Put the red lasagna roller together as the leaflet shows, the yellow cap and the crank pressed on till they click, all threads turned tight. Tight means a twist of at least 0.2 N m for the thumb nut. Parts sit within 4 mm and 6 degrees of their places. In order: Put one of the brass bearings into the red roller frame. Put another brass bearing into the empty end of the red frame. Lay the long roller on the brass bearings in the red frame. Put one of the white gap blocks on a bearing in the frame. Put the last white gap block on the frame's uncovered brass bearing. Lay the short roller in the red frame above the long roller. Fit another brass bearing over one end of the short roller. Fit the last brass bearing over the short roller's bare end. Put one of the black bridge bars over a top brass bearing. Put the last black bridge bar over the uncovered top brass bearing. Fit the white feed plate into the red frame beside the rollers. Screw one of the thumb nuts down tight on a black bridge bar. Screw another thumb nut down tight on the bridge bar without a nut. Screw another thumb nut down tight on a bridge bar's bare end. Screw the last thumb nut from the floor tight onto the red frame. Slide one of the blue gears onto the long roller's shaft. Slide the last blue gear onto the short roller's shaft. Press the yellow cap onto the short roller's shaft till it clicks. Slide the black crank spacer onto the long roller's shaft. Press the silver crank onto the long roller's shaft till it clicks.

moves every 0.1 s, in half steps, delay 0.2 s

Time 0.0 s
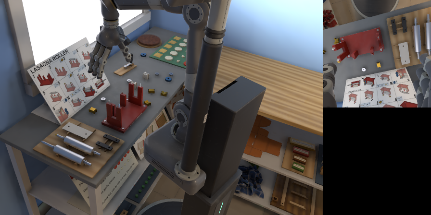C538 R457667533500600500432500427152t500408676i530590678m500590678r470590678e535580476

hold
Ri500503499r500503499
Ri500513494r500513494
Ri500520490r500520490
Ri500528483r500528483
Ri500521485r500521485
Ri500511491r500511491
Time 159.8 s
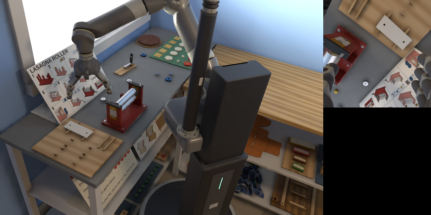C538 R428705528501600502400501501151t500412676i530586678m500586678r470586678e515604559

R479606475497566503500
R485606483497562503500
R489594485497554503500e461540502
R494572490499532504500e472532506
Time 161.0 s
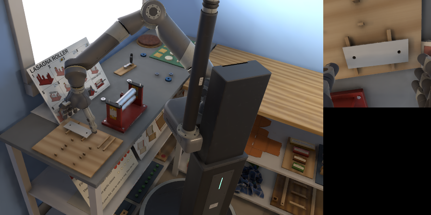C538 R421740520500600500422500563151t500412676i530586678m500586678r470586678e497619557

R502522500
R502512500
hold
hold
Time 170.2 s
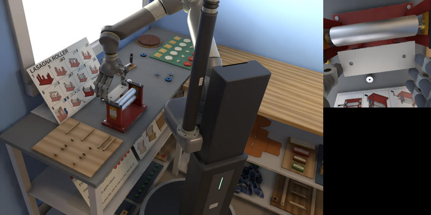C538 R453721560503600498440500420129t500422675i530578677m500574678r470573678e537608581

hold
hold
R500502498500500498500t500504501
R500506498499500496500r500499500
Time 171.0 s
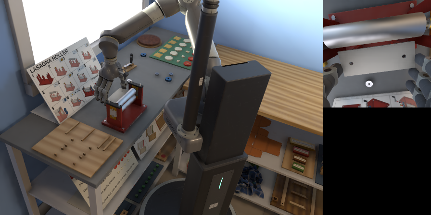C538 R453724560505600497440501420128t500422675i530578677m500574678r470573678e536609581

R500506500i500495501
R500504500t500503501m500501500
hold
R500500500r500501500
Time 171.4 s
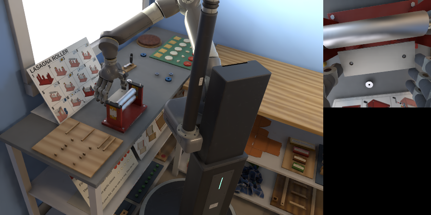C538 R453725560505600498439501420128t500422675i530578677m500573678r470573678e535610581

hold
hold
R500508500t500504501r500499500
R500514500t500505501i500494501m500499500
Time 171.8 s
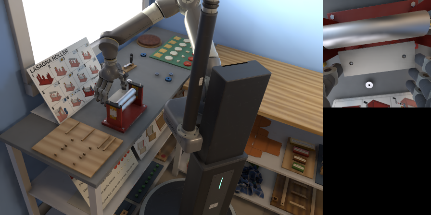C538 R453725560504600498439501420129t500421676i530578677m500574678r470573678e535610581

R500510500i500493501
Ri500494501
hold
Rt500504500
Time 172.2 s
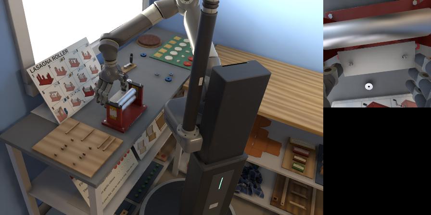C538 R453727560504600498439501420128t500422676i530578677m500573678r470573678e534611582

Rt500503500i500495501m500501500r500501500
Rt500500501i500503500m500503500r500509499
Rt500497502i500518497m500509501r500526494
Rt500490501i500532490m500511501r500535489
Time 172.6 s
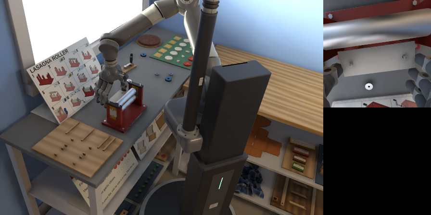C538 R453727560504600498439501420130t500421675i530579677m500574678r470575678e534611582

Rt500487500i500538483m500512500r500539482
Rm500508499r500528484
Ri500513490
Ri500506495
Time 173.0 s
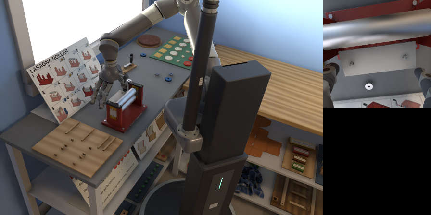C538 R453727560504600498439501420152t500409676i530619662m500589678r470619661e534611582

Rm500501500
Rt500504500m500495500
R500494498t500512500m500487500
R500486498
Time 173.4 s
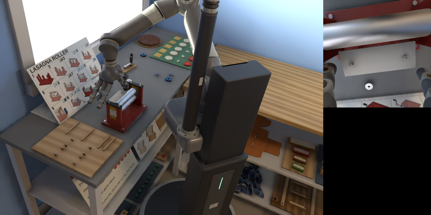C538 R453727560504600497439501420152t500410677i530623658m500586678r470625657e534611582

R500482500t500510499m500489499
R500484500t500508499m500489500
R500486502t500507499m500488500
R500484502t500507500m500487500
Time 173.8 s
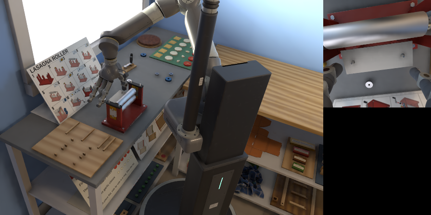C538 R453724560504600497439501420127t500422676i530624658m500572678r470625657e536609581

R500478500t500507500m500488500
R500474500t500508500m500488500
R500472500t500509500m500488500
R500472500t500509500m500488500
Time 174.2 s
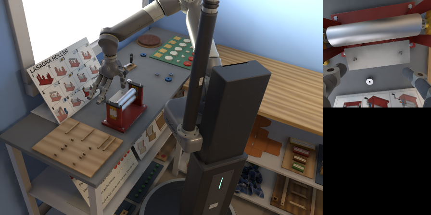C538 R453719560504600498439501420104t500430676i530624658m500557678r470625657e537607579

R502472500t500509500m500488500
R500476502t500510500m500488500e508498500
R494492509500498500500t500510500m500488500e500506508
R486508516500494500500t500510500m500488500
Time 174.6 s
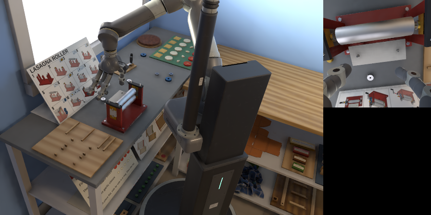C538 R453713560504600498440501420076t500441676i530624658m500541678r470625657e539605578

R484514517500492500500t500510500m500490500
R486514517500494502500t500511500m500495500
R486514517500494502500t500512500m500497500
R486516517502494502500t500512500
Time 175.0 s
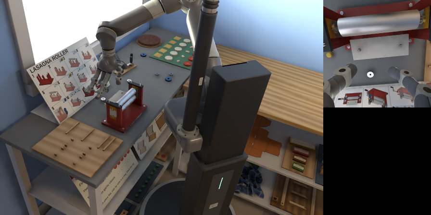C538 R450716564504600497444500417054t500453676i530624658m500530678r470625657e537608580

R484520519502492502500t500512500
R484526519502492502500t500502499i500501499m500497499
R483530521502492502500t500508498i500499501m500486496r500498502
R482530519502492502500t500503500i500501499m500499500r500500499
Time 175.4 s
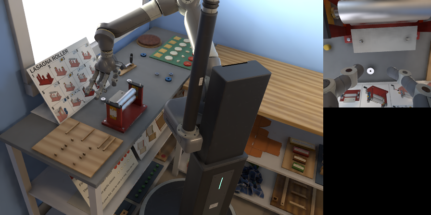C538 R446720568503600498448500415042t500463676i530623658m500529678r470625657e534612583

R484530519502494502500t500510498i500499500m500490497r500498501
R484528519502494502500t500501501i500502498m500507502r500501498
R486526519502492502500t500501501i500504496r500503497
R486524519500492502500i500503497r500506495
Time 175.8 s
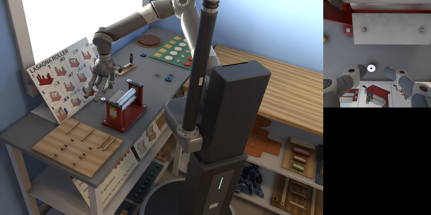C538 R442728573502600499454500411031t500469675i530620661m500523677r470619662e530616585

R486526516500494502500i500505496
R486526517502494502500
R486524516502494500500e487524512
R489524514502494500500
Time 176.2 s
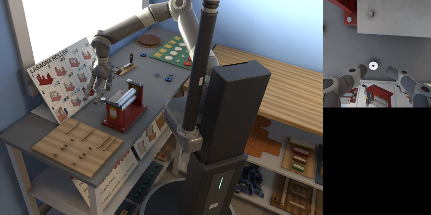C538 R439734577501600499458500409037t500468676i530623659m500528678r470624658e527621588

R492520510i500502498
R495514505
R498512502
R500514502500498502500
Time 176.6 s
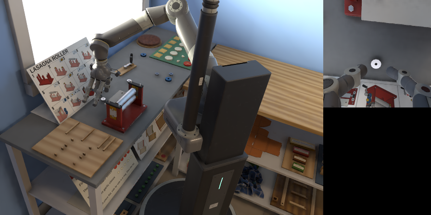C538 R437737578501600500460500408037t500468676i530623659m500528678r470624657e525625589

R500514502i500503497
R500512502
hold
R500502500
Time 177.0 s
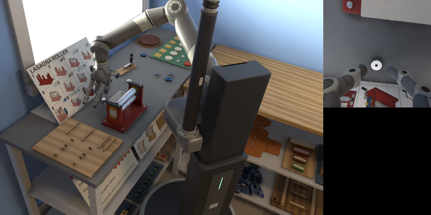C538 R437741579500600500461500408037t500468676i530623659m500528678r470625657e524626590

hold
hold
R500514502
R499528504
R500530502
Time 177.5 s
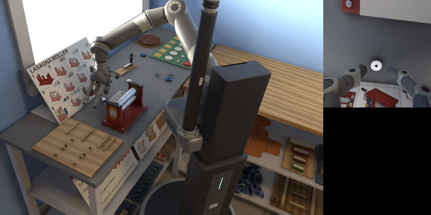C538 R437742579500600500461500408037t500468676i530623659m500528678r470625657e524627590

R500524500
R500512498
R500504500
hold
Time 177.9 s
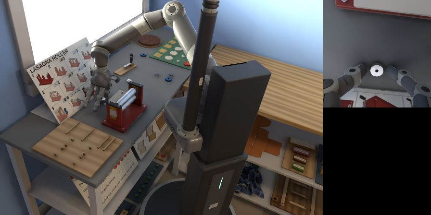C538 R437747579500600500461500408037t500468676i530622659m500528678r470625657e522630591

hold
R500502500500500500500t500505500i500502498m500496500
hold
Rt500506500m500496500
Rt500506500m500496500
Rt500506499m500496500
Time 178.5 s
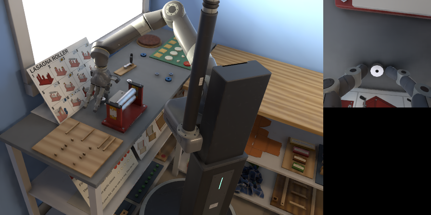C538 R437747579500600500461500408031t500471676i530622660m500525678r470625657e522630591

Rt500506499m500496500
Rt500506500m500496500
Rt500501500m500499500
Rt500505498i500502498m500492497r500499501
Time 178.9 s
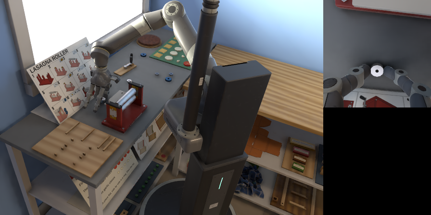C538 R437747579500600500461500408022t500477676i530621660m500521678r470625657e522630591

Rt500510496i500498502m500483493r500495504
Rt500514494i500494505m500478491r500491508
Rt500513495i500492506m500480492
Rt500513495i500492506m500480492r500492506
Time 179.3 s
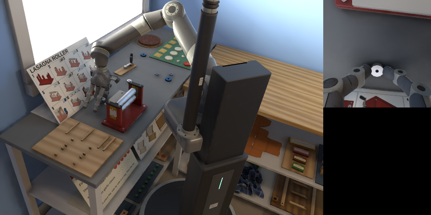C538 R437747579500600500461500408019t500478675i530619662m500520677r470620661e522630591

Ri500493505r500492506
Ri500493505r500492505
Rr500493505
hold
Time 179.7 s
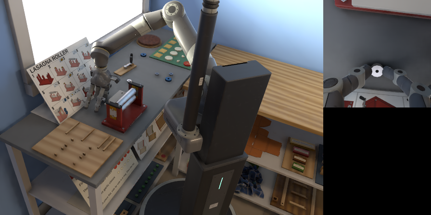C538 R437747579500600500461500408018t500478675i530610669m500520677r470610669e522630591

R500490500i500500499r500495503
R500472500i500501499r500501499
R503450497500492500500i500501499r500502499
R504430493500478500500i500495503r500499500e521470490
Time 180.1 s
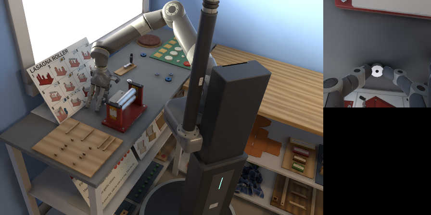C538 R436746579500600500461500408018t500478675i530606671m500520677r470604673e523628590

R504408489500464500500e528462485
R505390485498452498500e529452478
R507380477498446498500r500496502e528448473
R509380467498442498500r500495502e527450469
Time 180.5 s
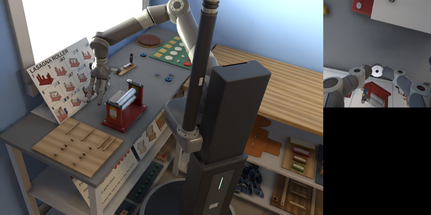C538 R437728577500600500481500402018t500478675i530603673m500520677r470603673e529619587

R518404447498440498500e525458471
R527442412498440498500i500499500r500496502e520466474
R535476387498442498500r500496502e511474478
R538494379498444498500i500499500e504482482
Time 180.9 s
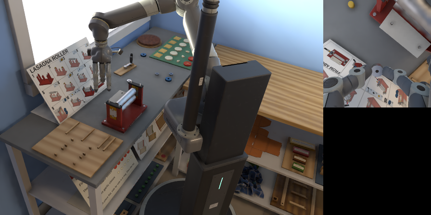C538 R441705567500600499526499403018t500478675i530602674m500520677r470598675e535609581

R539498384498446498500i500497501e499488485
R538500390498450498500e495492487
R529508412498462500500i500496502e489498494
R517522448498476500500
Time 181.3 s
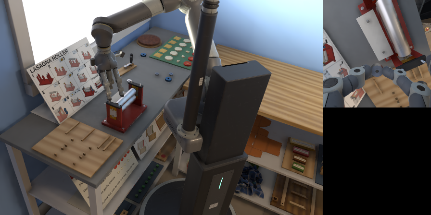C538 R449703541502600500564499423018t500478675i530599675m500520677r470595676e535606577

R509524479
R501512494498496500500
R500502498498498500500
hold
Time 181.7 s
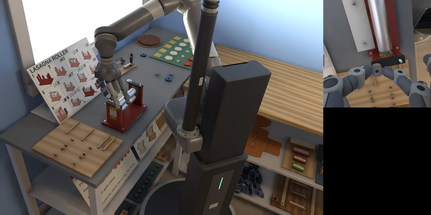C538 R452707531502600500575498434018t500478675i530596676m500520677r470595676e533606577

hold
R500500500498502500500
R500502500496502499500
R500504500
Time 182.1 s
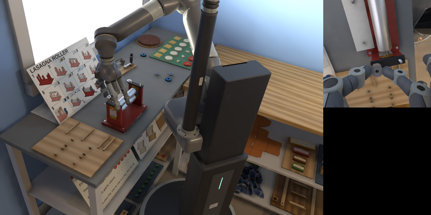C538 R453707531502600499575498434018t500478675i530596676m500520677r470595676e533607577

R500506500
R500506498
R500506500
R500508500
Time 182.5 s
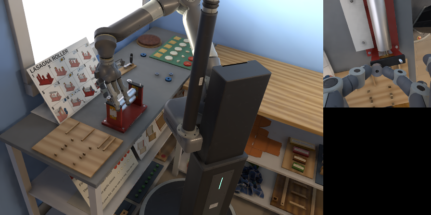C538 R452708531503600498575496434018t500478675i530596676m500520677r470595676e533608578

R500508500
R500506500500500502500
hold
R500500500
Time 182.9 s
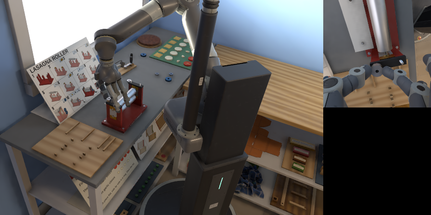C538 R452710531502600498575497434018t500478675i530596676m500520677r470595676e532608578

R500500500
hold
hold
R502500500502524500500t500511496i500499500m500482493
R502500498504550501500t500510497m500484494
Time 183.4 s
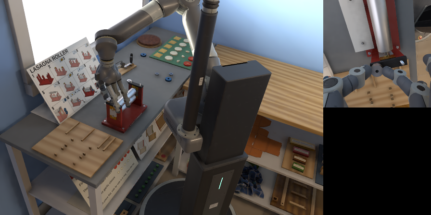C538 R452710531502600498573497432018t500478675i530596676m500520677r470595676e532608579

R502500498505568503500t500509497m500485495
R502500498505582503500m500486495e504476472
R500500498504592501500t500509497
R500500498502600500500m500487495
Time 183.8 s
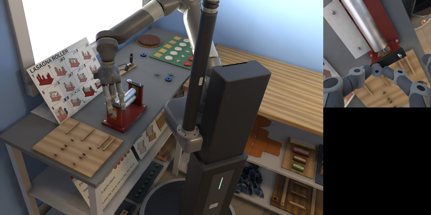C538 R453710531500600501525501403019t500477675i530594676m500519677r470595676e533603573

R500500500502602500500t500508497m500488496
R500500500502602500500e496484471
R500500500500604500500
R500500500498606500500
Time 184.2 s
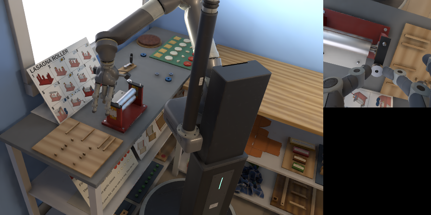C538 R452710531501600503457503410019t500477675i530594676m500519677r470595676e533599566

R500500500500608500500
R500500500500606500500m500489496
R500500500500608500500e502484470
R500500502500608500500
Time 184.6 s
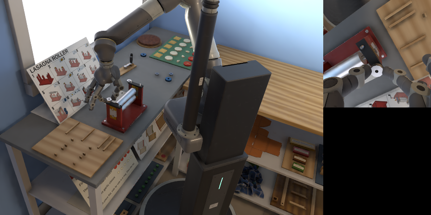C538 R452710531502600501404503471019t500477675i530594676m500519677r470595676e533594558

R500500502500606500500
R500500500500608500500
R500500500500608500500e505486468
R500500500502606502500
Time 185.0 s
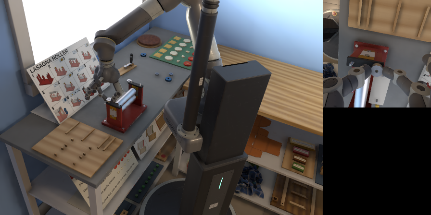C538 R452711531503600499414503552019t500477675i530594676m500519677r470595676e533591550

R500500500502606502500
R502498500500604500500
R500500500500602500500e505492478
R500500500500604500500
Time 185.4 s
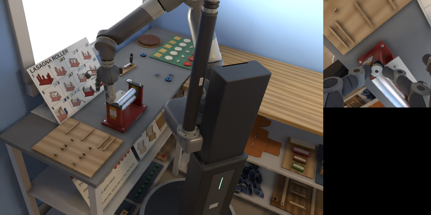C538 R453710531501600498490502599019t500477675i530594676m500519677r470595676e535588543

R502498500500602500500
R500500500500600500500
R500500500500598500500
R500498500502598500500
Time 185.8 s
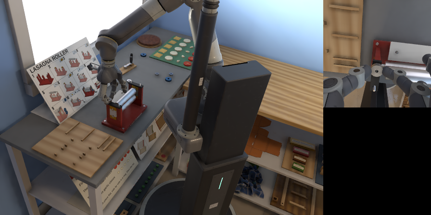C538 R453711531499600498563502577019t500477675i530594676m500519677r470595676e535586538

R500498500502596500500
R500500500500586502500
R500500500500572502500
R500498500500564500500
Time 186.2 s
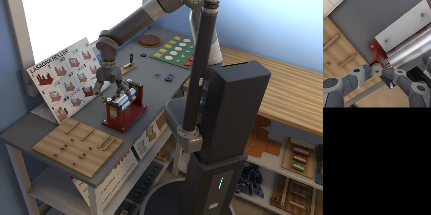C538 R453711531498600499598502519019t500477675i530594676m500520677r470595676e536585533

R500498500500550500500
R500498500500524500500
R502498500502506500500
hold
